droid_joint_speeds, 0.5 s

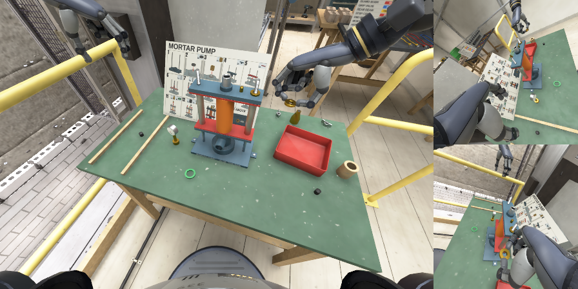R joints 107 63 -80 112 118 -72 8, 439 -169 1032, -21 17 -96, 65 76 -1, 11, tips 18 28 107, 18 64 108, 6 45 65, -10 43 57, -22 42 52. L joints 112 50 -83 70 122 -90 -41, 562 279 1093, 0 0 -100, -34 94 0, 70, tips 15 -4 125, 24 -89 125, 7 -89 125, -10 -40 66, -21 -39 59. Torso joints 555. Base. Camera 127 0 1262, 64 0 -77, 0 -100 0

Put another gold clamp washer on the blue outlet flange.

[0.18, -0.76, -0.10, -0.50, -0.17, 0.08, 0.40, 1.00, 0.000, 0.000, 0.000, 0.000, 0.000, 0.000, 0.000, 0.000, 0.000, 0.000, 0.000, 0.000, 0.000, 0.000, 0.000, 0.00, 0.00, 0.00, 0.01, 0.00, 0.01, 0.00, 0.27, 0.000, 0.000, 0.000, 0.000, 0.000, 0.000, 0.000, 0.000, 0.000, 0.000, 0.000, 0.000, 0.000, 0.000, 0.000, 0.003, 0.000, 0.000, 0.000]
